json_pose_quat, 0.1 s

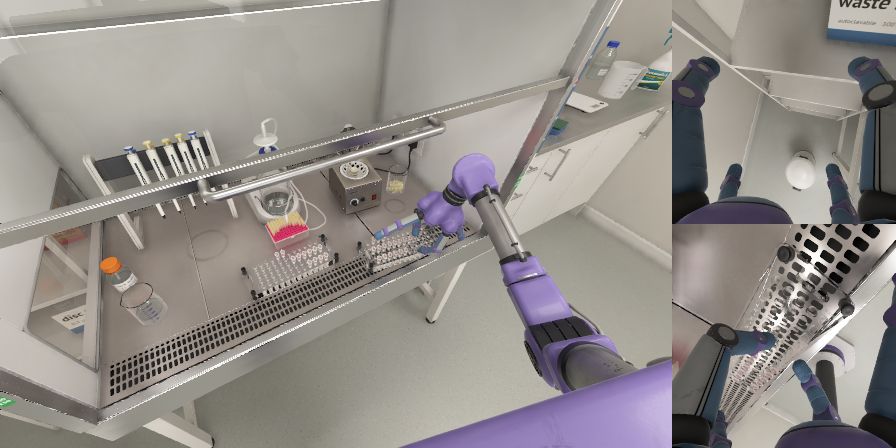R 607 -407 58, 11 25 -96, -99 5 -10, 39, tips 0 -28 177, 146 0 157, 0 31 179, -146 0 157. L 547 782 493, 42 43 -80, 87 -43 23, 195, tips 0 110 179, 110 0 179, 0 -110 179, -110 0 179. Camera 97 -18 731, 68 -17 -72, -24 -97 0
{"right": {"position": [0.607, -0.407, 0.058], "rotation": [0.127, -0.686, 0.714, 0.050], "gripper": 0.039, "thumb": [0.000, -0.028, 0.177], "index": [0.146, 0.000, 0.157], "middle": [0.000, 0.031, 0.179], "ring": [-0.146, 0.000, 0.157]}, "left": {"position": [0.547, 0.782, 0.493], "rotation": [0.064, -0.786, -0.531, -0.310], "gripper": 0.195, "thumb": [0.000, 0.110, 0.179], "index": [0.110, 0.000, 0.179], "middle": [0.000, -0.110, 0.179], "ring": [-0.110, 0.000, 0.179]}}

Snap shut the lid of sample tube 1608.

{"right": {"position": [0.600, -0.407, 0.033], "rotation": [0.107, -0.685, 0.717, 0.072], "gripper": 0.047, "thumb": [0.000, -0.036, 0.182]}, "left": {"position": [0.548, 0.781, 0.493], "rotation": [0.065, -0.787, -0.530, -0.310]}}
